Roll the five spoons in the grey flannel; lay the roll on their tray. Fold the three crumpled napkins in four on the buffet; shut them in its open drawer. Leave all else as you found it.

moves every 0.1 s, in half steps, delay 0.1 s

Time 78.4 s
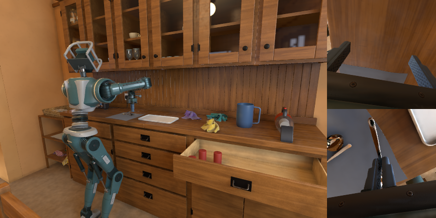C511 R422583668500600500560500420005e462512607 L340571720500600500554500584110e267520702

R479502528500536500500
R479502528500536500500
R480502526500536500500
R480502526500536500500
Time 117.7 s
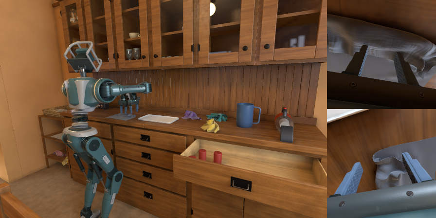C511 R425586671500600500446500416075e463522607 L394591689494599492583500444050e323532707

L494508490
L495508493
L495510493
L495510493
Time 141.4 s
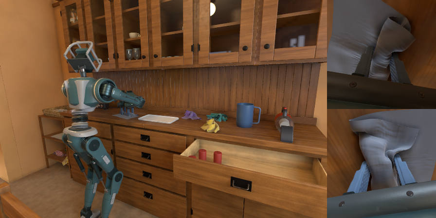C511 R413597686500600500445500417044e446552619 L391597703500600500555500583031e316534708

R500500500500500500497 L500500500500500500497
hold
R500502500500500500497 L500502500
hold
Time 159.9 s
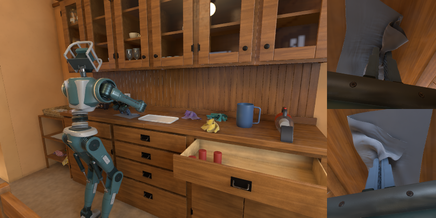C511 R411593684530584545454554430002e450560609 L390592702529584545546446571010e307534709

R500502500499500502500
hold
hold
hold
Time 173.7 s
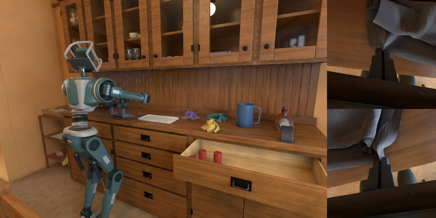C511 R401590658499600500582501443002e458543609 L367590683500600500583500444002e297530710

R509478513 L509476513
R511478514 L511478514
R512480517 L510480516
R513482518 L511482519
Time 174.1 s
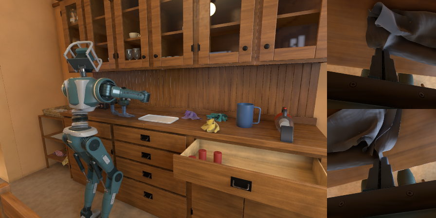C511 R403585661499600500582501443002e458540611 L369585686500600500583500444002e298528710

R513482518 L512482520
R514482521 L513482518
R512482520 L513482518
R512482520 L511484519
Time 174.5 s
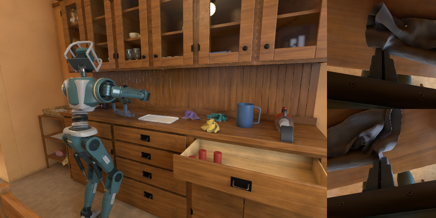C511 R406581665499600500582501443002e458538612 L371581690500600500583500444002e299526710

R512482520 L511482519
R513484518 L512482517e504484502
R513482518 L513482518
R513480518 L512482517
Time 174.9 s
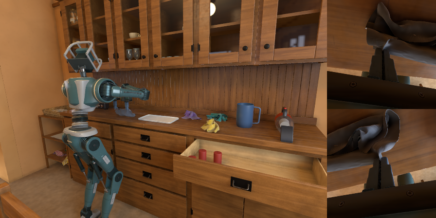C511 R409577669499600500582501443002e458535613 L374577694500600500583500444002e301524711

R513480518 L511480519
R512484517e499474506 L512482517
R511486514e499470506 L509486513
R508490511e500476504 L506490510
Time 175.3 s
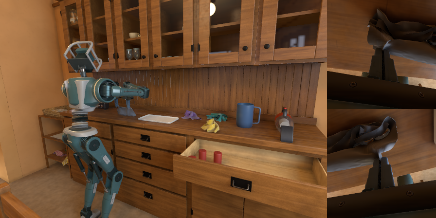C511 R412573673499600500582501443002e457532615 L377573697500600500583500444002e303522711

Re502486501
hold
hold
hold
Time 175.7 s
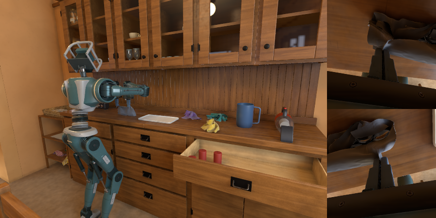C511 R412572674499600500582501443002e457528615 L377572698500600500583500444002e303521711

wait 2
R503496504504500497500 L503496504504500497500
R505490507508498493500 L505492507508500493500
R508484511512498490500 L508486511512500490500
R509482513514500489500 L509482513516500490500
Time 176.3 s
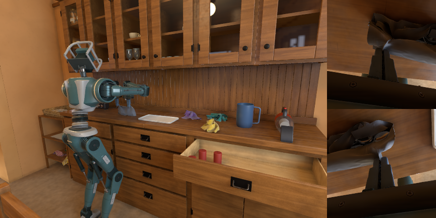C511 R413572675502600503582500443002e458527615 L378572699502600503583500444002e303520711

R511482514517500488500 L511482514517500488500
R511482514518500487500 L511482514518500487500
R510480516518500487500 L510480516518500487500
R510480516517500488500 L510480516517500488500
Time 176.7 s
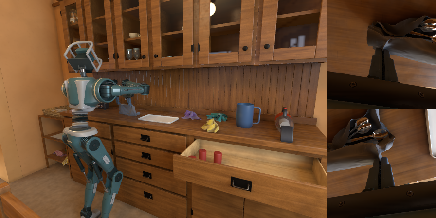C511 R415568678510598515582500443002e458525614 L380568702511598515583500444002e301519711

R511480514517500488500 L511482514517500488500
R511480514518500487500 L511480514519500489500
R510480516520500488500 L510480516520500488500
R510482516520498488500 L510482516520500488500
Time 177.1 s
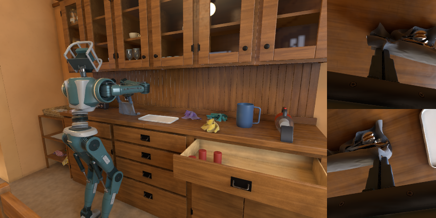C511 R417563681520594527582499443002e459522614 L382563705519594528583500444002e299517711

R512482517518498487500 L512482517518500487500
R512480517518500487500 L512480517518500487500
R512480517520500488500 L512480517520500488500
R510482516520500488500 L512482517520500488500
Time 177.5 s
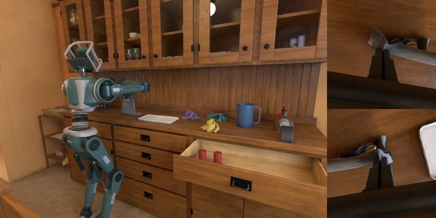C511 R420559685528587540583499444002e459520613 L385559709528587540582499443002e298516710

R509486513516500490500 L509484513514500489500
R506488510511500492500 L504488509511500492500
hold
L502498501
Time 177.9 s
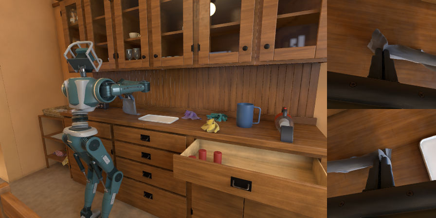C511 R421556688535579550583499444002e460519612 L386556712535579550582500443002e297516710

hold
hold
hold
hold
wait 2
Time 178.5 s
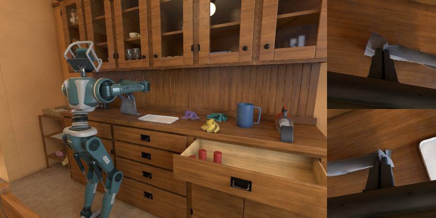C511 R421556688535579550583499444002e460519612 L387556712535579550582500443002e297516710

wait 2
R498502495499500502500 L496502496
R493502487498500504500 L492504489497500501500
R488504480496500504500 L487506482494500504500
R483506476493500505500 L483506476492500507500
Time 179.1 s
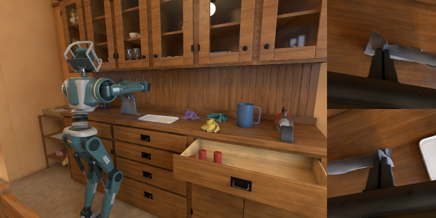C511 R421556687534580550583500444002e460519612 L386556711535579550582499443002e297516710

R482508473490500506500 L480506472492500507500
R480508472490502506500 L481506470492500507500
R480508472490500506500 L482508473490500506500
R480510472490500506500 L482510473490500506500
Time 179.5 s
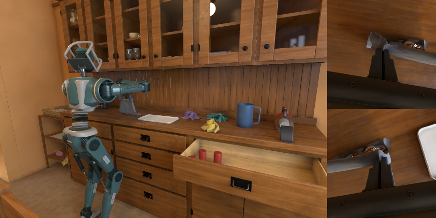C511 R417557681531584545582500443002e460520612 L382558705531584545582500443002e296516710

R484514474490500506500 L482514473490500506500
R483518476490500506500 L483518476492498507500e497496501
R485520477490500506500 L483520476492500507500
R485520477492500507500 L485520477490500506500
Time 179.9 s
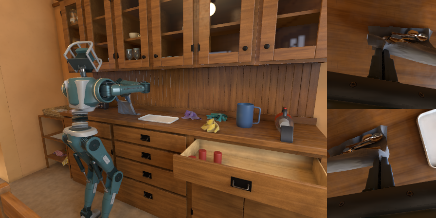C511 R413560676527588539583500443002e460521612 L378561700527588539583500444002e296516710

R485520477492500507500 L485520477490500506500
R483520476490500506500 L485520477490500506500
R483520476490500506500 L483520476490500506500
R482520478490500506500 L482520478490500506500
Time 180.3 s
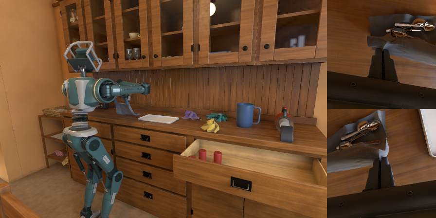C511 R410565671522592533582500443002e460524612 L375565694522592533582500443002e295517710

R485520477490500506500 L484520478490500506500
R487520478490500506500 L487522478490500506500
R488524480490500506500 L488524480490500506500
R488528483490500506500 L488526483492500507500
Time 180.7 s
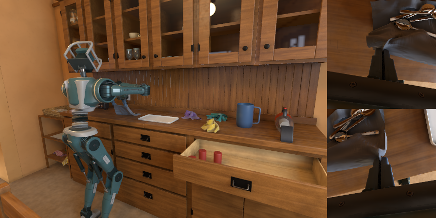C511 R406569666518595526582500443002e460527612 L371569690518595526582500443002e295519710

R488528485490500506500 L488528483492500507500
R489526486492500507500 L488528483490500506500
R490528484492500507500 L490528484490500506500
R490528484490500506500 L489528486490500506500
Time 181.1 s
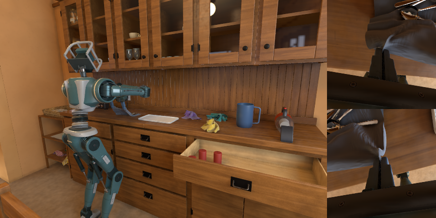C511 R403575662513597519582500443002e459530612 L369575686513597519582500443002e295522710

R488526485490500506500 L490528484493500505500
R488528485492500507500 L488528485493500505500
R489528486492500507500 L489528486490500506500
R491530487490498506500e499510497 L491528487490500506500
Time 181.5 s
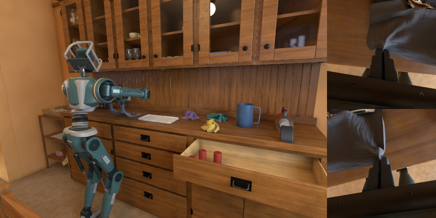C511 R401581659508599513582501443002e459534611 L366581682509599513582500443002e295525710

R494530490491498504500 L494530490490500506500
R493530492493500505500 L495532493490500506500
R495530493492500507500 L495530493492500507500
R496530494490500506500 L495530493493500505500
